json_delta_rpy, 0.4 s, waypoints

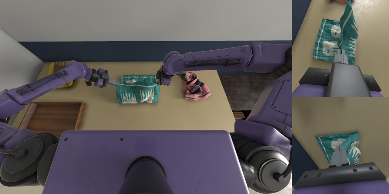R 439 -89 961, 14 15 -98, -99 0 -15, 2. L 438 181 957, 10 -68 -72, -99 0 -14, 2. Base. Head 0 66. Camera 112 0 1480, 41 0 -91, 0 -100 0

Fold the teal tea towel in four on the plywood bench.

{"right": {"position": {"x": 53.1, "y": 2.9, "z": -4.4}, "rotation": {"roll": -0.1, "pitch": 9.6, "yaw": 0.0}, "grip": 0.00}, "left": {"position": {"x": 53.5, "y": 2.0, "z": -4.6}, "rotation": {"roll": 3.5, "pitch": 9.6, "yaw": 0.5}, "grip": 0.00}}
